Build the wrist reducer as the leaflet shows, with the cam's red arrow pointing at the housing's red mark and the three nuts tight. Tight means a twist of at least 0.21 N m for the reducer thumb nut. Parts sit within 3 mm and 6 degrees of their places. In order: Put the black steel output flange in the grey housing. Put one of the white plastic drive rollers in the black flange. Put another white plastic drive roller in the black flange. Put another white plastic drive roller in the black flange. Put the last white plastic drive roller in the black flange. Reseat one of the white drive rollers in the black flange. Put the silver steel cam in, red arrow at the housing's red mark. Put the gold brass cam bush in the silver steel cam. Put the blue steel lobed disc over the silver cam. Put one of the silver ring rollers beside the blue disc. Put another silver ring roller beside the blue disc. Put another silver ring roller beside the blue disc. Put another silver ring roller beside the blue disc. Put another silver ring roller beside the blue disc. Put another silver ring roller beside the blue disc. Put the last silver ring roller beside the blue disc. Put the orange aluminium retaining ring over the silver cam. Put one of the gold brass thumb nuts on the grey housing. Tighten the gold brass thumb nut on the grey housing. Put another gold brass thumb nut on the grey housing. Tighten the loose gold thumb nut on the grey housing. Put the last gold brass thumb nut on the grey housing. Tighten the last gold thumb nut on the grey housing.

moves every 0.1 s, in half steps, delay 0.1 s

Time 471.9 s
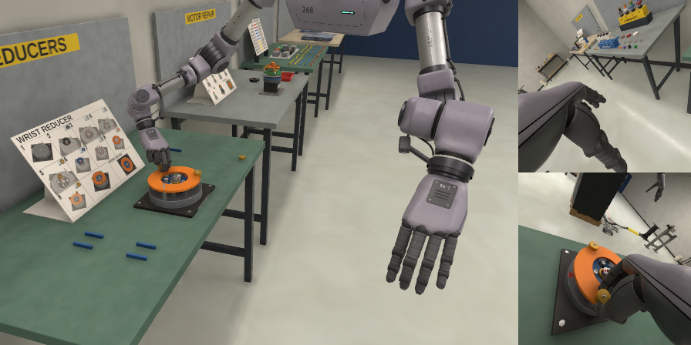C527 R419648548500600501549501413021t515530624i522565626m505565626r489540562l473538557e464562609 L565596370500600500556500583096t515512623i526395624m505394625r484394622l460398603e608566463

R502500500498600501500r500500497l500500498
R500500500498594501500
R500500500498588501500r500501497l500500498
R500500500500586502500
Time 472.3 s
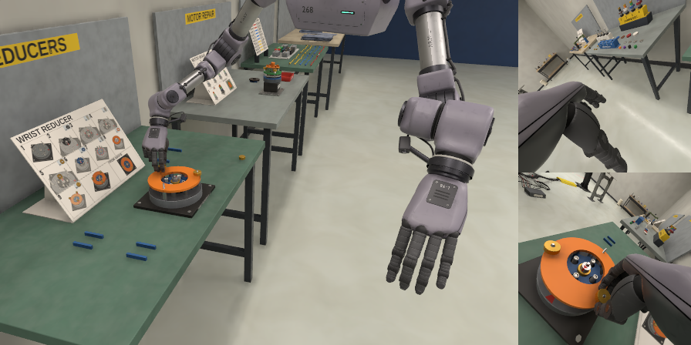C527 R419648547501600501479501402021t515529624i522565626m505565625r489540559l473538555e476562620 L565596370500600500556500583096t515512623i526395624m505394625r484394622l460398603e608566463

R500500498500584502500i500495498r500501498l500501498
R500498498499582504500
R500500498501588504500t502507499r500501499l500501498
R500500498501596502500
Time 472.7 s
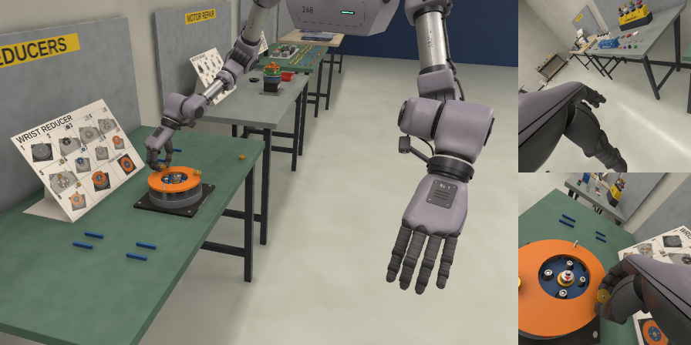C527 R419648547501600500431501428021t515529624i522565625m505565626r488541557l473538553e488568618 L565596370500600500556500583096t515512623i526395624m505394625r484394622l460398603e608566463

R499500498501604502500
R499500498501610502500r500501499l500501499
R499498498501610502500
R498498500501610502500
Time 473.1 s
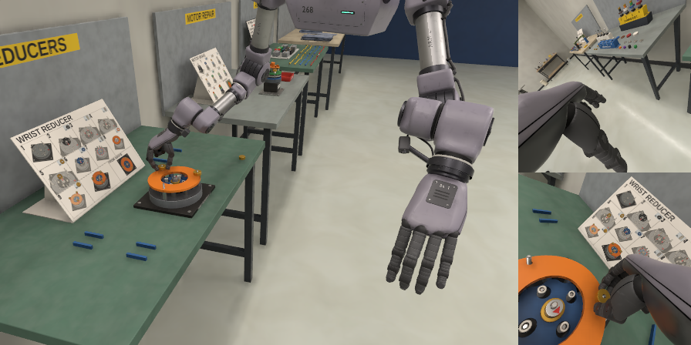C527 R419648547501600499400501505021t516529624i522565625m505565625r488543556l472539551e499578600 L565596370500600500556500583096t515512623i526395624m505394625r484394622l460398603e608566463

R498498500502610500500
R498498500502608500500
R498498500504608501500
R498498500504610499500
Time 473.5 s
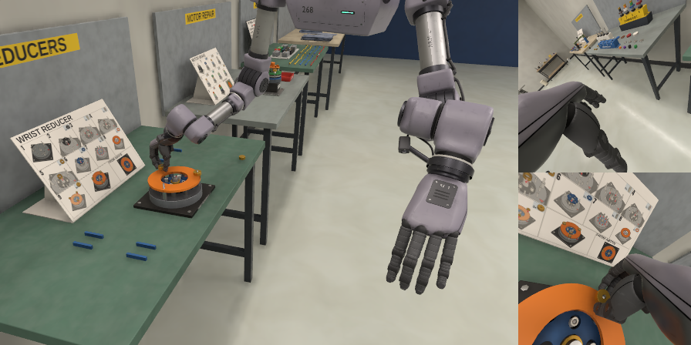C527 R419648547500600498435501576021t516529625i522564625m505564625r488543556l472540551e493580579 L565596370500600500556500583096t515512623i526395624m505394625r484394622l460398603e608566463

R498498500502610499500
R498498500502610499500
R498498500502598499500
R498498500502580499500
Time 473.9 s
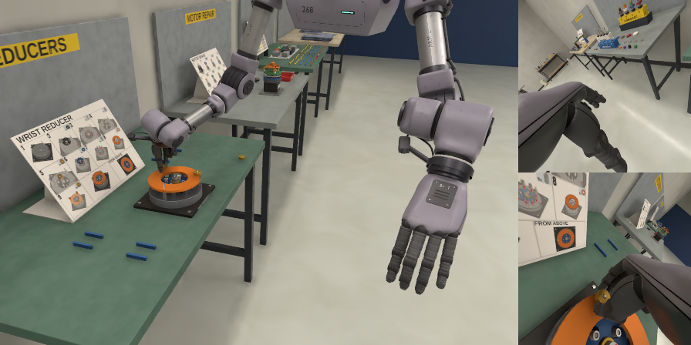C527 R418648547499600499511501599021t515529625i522564625m505565625r488543556l472540551e478575566 L565596370500600500556500583096t515512623i526395624m505394625r484394622l460398603e608566463

R500498500500552498500
R500498500500524498500
hold
R498498500t501506499i500498500m500496499r500500501
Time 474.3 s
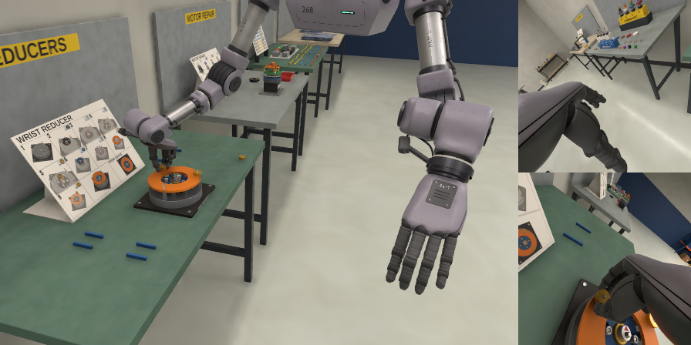C527 R418648547499600500541500591021t515529625i522564625m505565625r488543556l472540551e474573563 L565596370500600500556500583096t515512623i526395624m505394625r484394622l460398603e608566463

Rr500499502l500500501
Rt500503499i500499500m500498499r500500501
R500498500500496500500t500499500i500499500m500499500r500500499l500500499
R500498500500486500500i500500499m500500499l500500499
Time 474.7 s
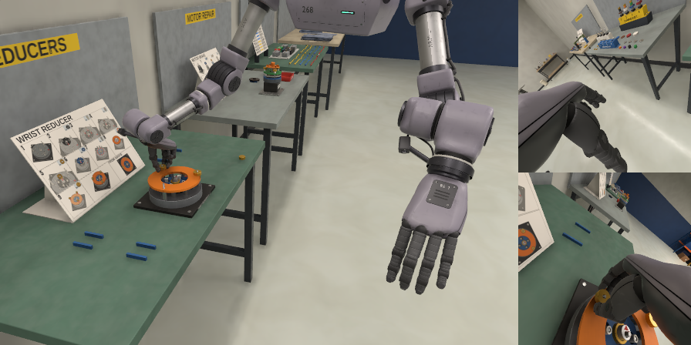C527 R418648547500600500540500591022t515528625i522565625m505565626r488543557l472540551e474573563 L565596370500600500556500583096t515512623i526395624m505394625r484394622l460398603e608566463

R500498500500472500500t500499500m500501500
R500500498500448500500i500501500
R500502498500418500500t500499500i500502500m500502500
R502502499500396500500t500497500i500504500m500503500
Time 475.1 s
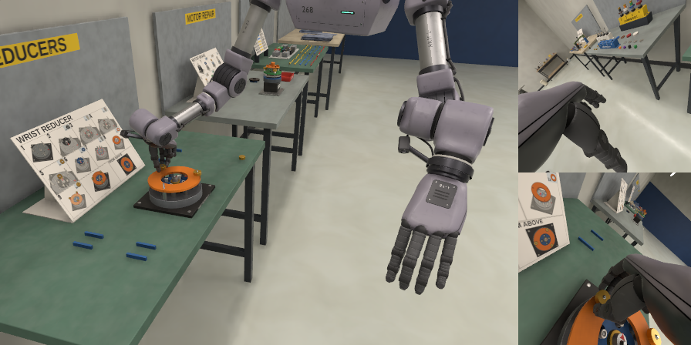C527 R418647547500600500512500599024t515527625i522566625m505567626r488543556l472540550e478575565 L565596370500600500556500583096t515512623i526395624m505394625r484394622l460398603e608566463

R504502501500390500500
R502500500500390502500t500497500i500502500r500500501l500500501
R502500500500388502500t500499500r500499505l500499504
R502502500500390502500l501498505
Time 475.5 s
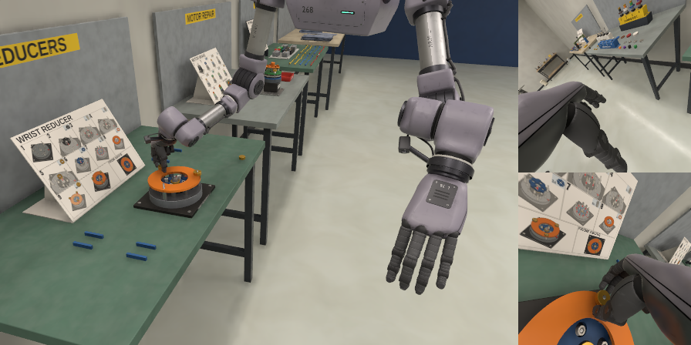C527 R418648547501600500435500576030t515524625i522569625m505569626r488543556l472540551e492580578 L565596370500600500556500583096t515512623i526395624m505394625r484394622l460398603e608566463

R500500500500390502500r500499505l501498506
R502500500498390501500r500499505l500499505
R501500502498390500500i500500501r500499505
R501500502498392500500r500499504l500500502
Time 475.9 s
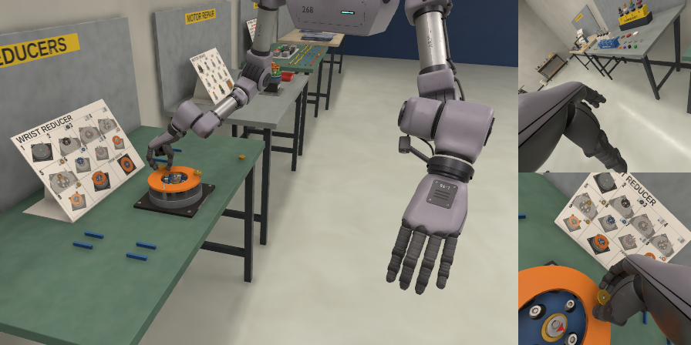C527 R419648547500600501400500505030t515524625i522569625m505569626r489541563l473537558e499578599 L565596370500600500556500583096t515512623i526395624m505394625r484394622l460398603e608566463

R501500502498390500500
R501498502496396499500
R500500502496406499500
R500500502498416500500
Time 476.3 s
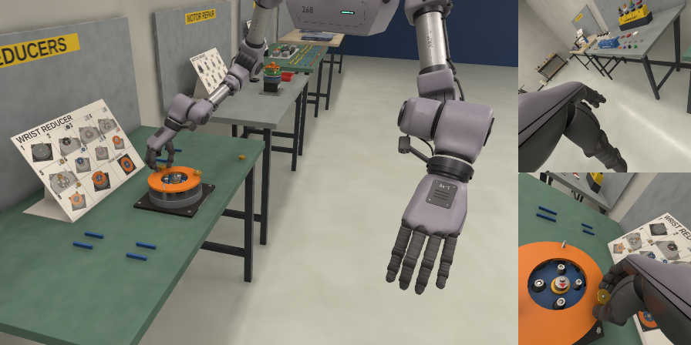C527 R419648547500600501427501432030t515524625i522569626m505569626r489540566l473537559e492570615 L565596370500600500556500583096t515512623i526395624m505394625r484394622l460398603e608566463

R500500502500416498500
R500500502500416498500
R500500502499414498500
R501500502499408496500
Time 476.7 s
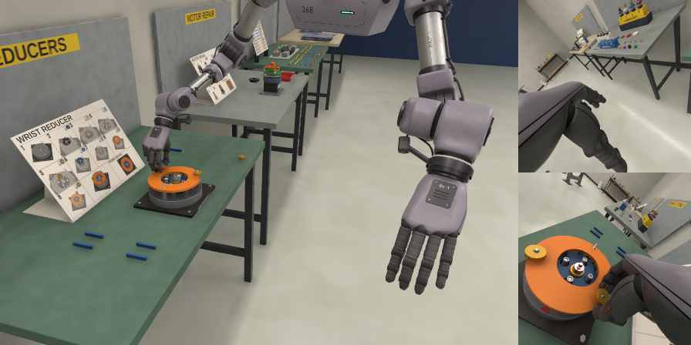C527 R419648547498600501489501401030t515524625i522569626m505569626r489540566l473537559e473561619 L565596370500600500556500583096t515512623i526395624m505394625r484394622l460398603e608566463

R501500502499402496500
R500500500499394496500
R500498500500392498500i500500499
R500498498500392498500
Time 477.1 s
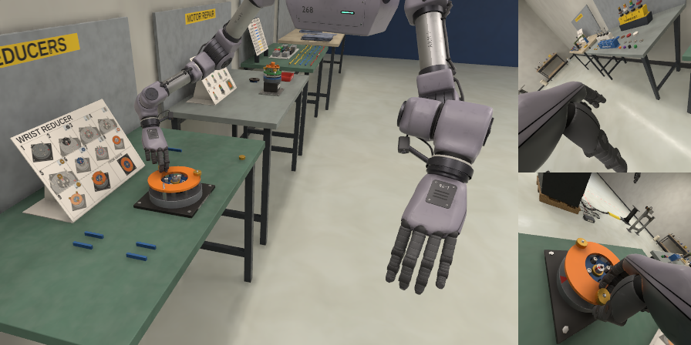C527 R419648548498600500562501421030t515524625i522569625m505569626r489540566l473537559e462563603 L565596370500600500556500583096t515512623i526395624m505394625r484394622l460398603e608566463

R500500498503394497500
R500498498503410497500
R500498498502432499500i500500501
R500498500502462499500
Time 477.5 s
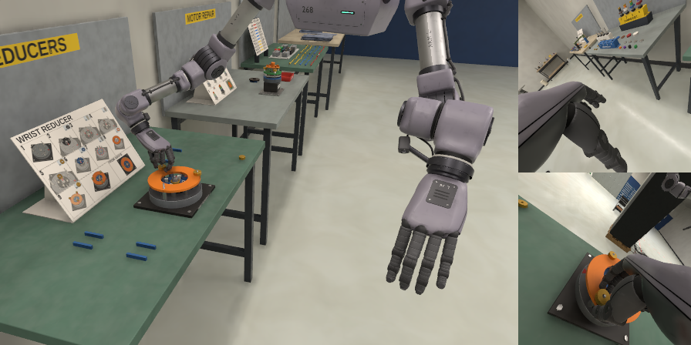C527 R418648548499600499597500477030t515524625i522569625m505569626r489540566l473537559e459565581 L565596370500600500556500583096t515512623i526395624m505394625r484394622l460398603e608566463

hold
hold
hold
hold
hold
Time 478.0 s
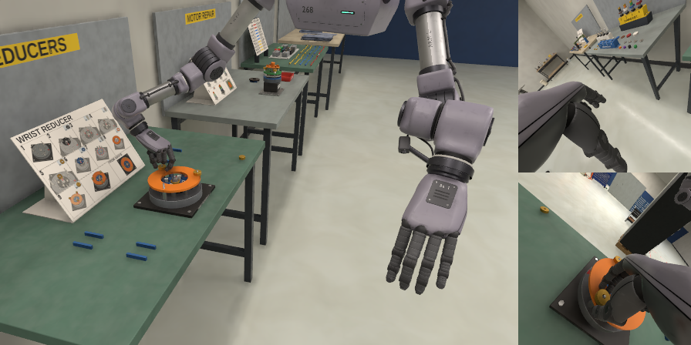C527 R419648547500600500598500482030t515524625i522569626m505569626r489540566l473537559e459565579 L565596370500600500556500583096t515512623i526395624m505394625r484394622l460398603e608566463

Rt500505500i500495500m500496500
R500502500500502500500t500506500i499494500m500494500
R500502500500506500500t500506500i499494500
R500500500500510500500t500501500i500498500m500494500
R500500500500526500500t500504499i500497499m500498499
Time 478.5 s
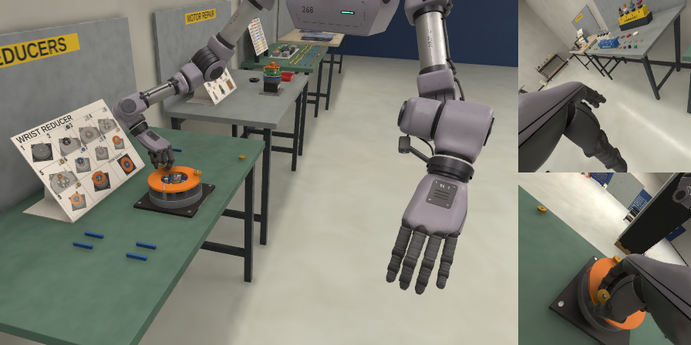C527 R419648547500600500598500479022t515528625i522565626m505565626r489540566l473537559e459565579 L565596370500600500556500583096t515512623i526395624m505394625r484394622l460398603e608566463

R500500500500546500500t501509497i500495498m500496498r500500498l500501498
R500502502500572502500t501511497i500494498r500500497l500500497
R500500500500596502500m500495498
R500500500498608500500t501509498r500500497l500500498
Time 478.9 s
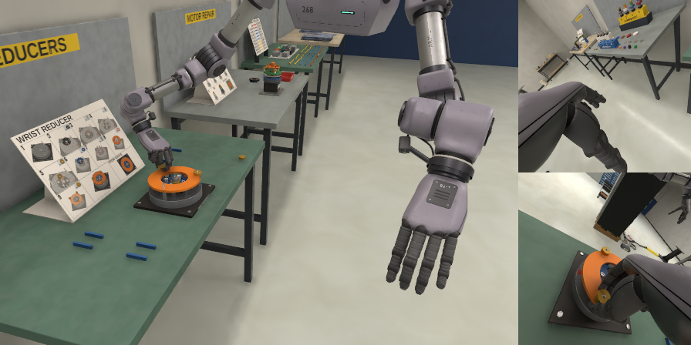C527 R419648548499600501573501432020t515529624i522564625m505565626r489540563l473538557e461564597 L565596370500600500556500583096t515512623i526395624m505394625r484394622l460398603e608566463

R500500500498608500500r500500497l500500498
R500500500498606501500l500500498
R500500502500602502500r500500497l500500498
R500500502500594502500
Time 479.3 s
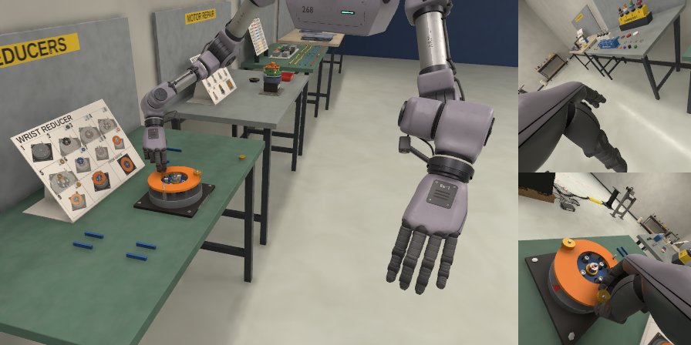C527 R419648547501600502504502400020t515529624i522564625m505565626r489540560l473538554e469561616 L565596370500600500556500583096t515512623i526395624m505394625r484394622l460398603e608566463

R500502500498588501500r500501497l500501498
R500500500497582503500
R500500500499584504500
R500500500501584502500t501508498r500501498l500501499
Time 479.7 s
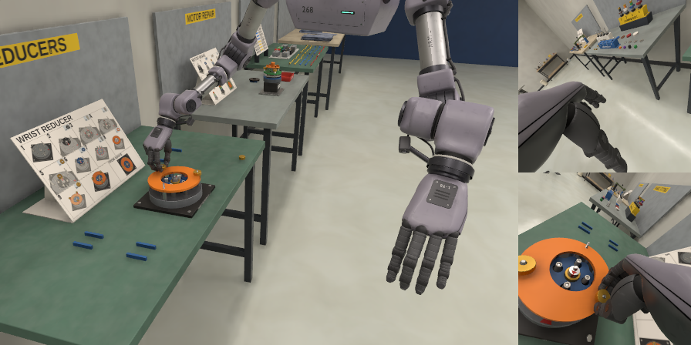C527 R419648547501600500443501418020t515529624i522564625m505565626r488541557l473538552e485566619 L565596370500600500556500583096t515512623i526395624m505394625r484394622l460398603e608566463

R500500500501586502500
R498500500501596502500
R498500500501600502500r500501500l500501499
R498500500501606502500
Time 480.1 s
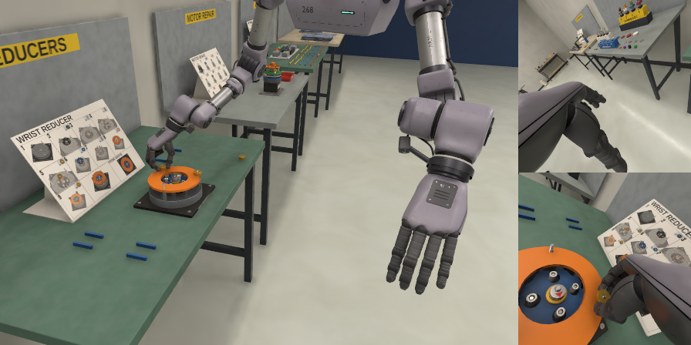C527 R419648547501600500407501464020t515529624i522564625m505565626r488542556l472539552e494572613 L565596370500600500556500583096t515512623i526395624m505394625r484394622l460398603e608566463

R498500500501610502500
R498500500502610500500
R498500500502610500500
R498500500504610501500
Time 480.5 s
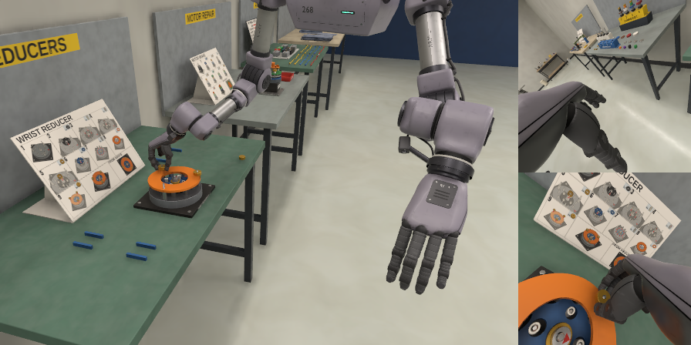C527 R419648547500600498410501543020t515529624i522564625m505564625r488543556l472540551e499579595 L565596370500600500556500583096t515512623i526395624m505394625r484394622l460398603e608566463

R500500500504608499500
R500500500502610499500
R500500500502610499500
R500498500502610499500
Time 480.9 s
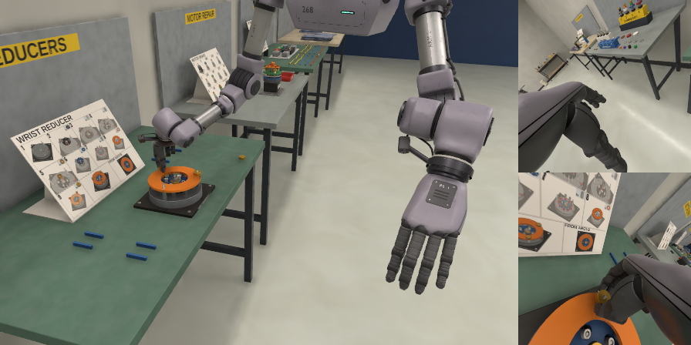C527 R418648547499600499479501598021t514528624i522563625m505566626r488543556l472540551e486579571 L565596370500600500556500583096t515512623i526395624m505394625r484394622l460398603e608566463

R502498500502600499500t503509498i500497499m500493497
R504500499501580496500t502509498i500497499
R509500496501556496500
R512500493499528496500
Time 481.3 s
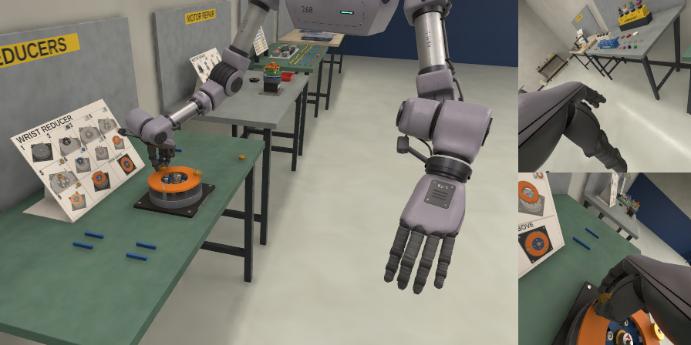C527 R416648549498600501538500593020t515530624i522559624m505571628r488543556l472540551e474573564 L564597371500600500556500583096t515512623i526395624m505394625r484394622l460398603e608566463

R515502489
hold
R516502487499502496500
hold
